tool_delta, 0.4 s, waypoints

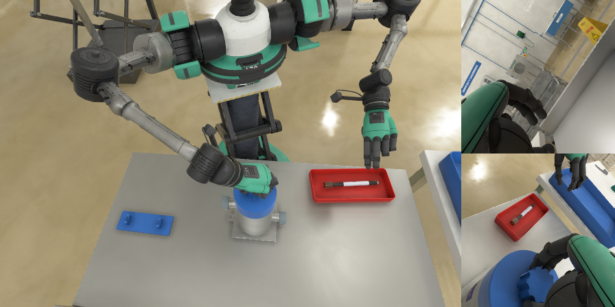R 14 611 287, -1 100 0, 98 1 20, 35, tips 12 21 124, 24 71 125, 6 73 125, -10 43 56, -22 41 51. L 341 620 361, 15 82 -56, 37 48 80, 32, tips 15 -23 125, 24 -70 125, 6 -70 125, -10 -40 66, -22 -39 59. Base. Camera 870, -7 83 55, 100 8 0

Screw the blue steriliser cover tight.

R501502499498500535502t500499500i500501500m500501500r501500500l501499501 L499500500500500500501t500500500m500500500r500500499l500500500 B500500500
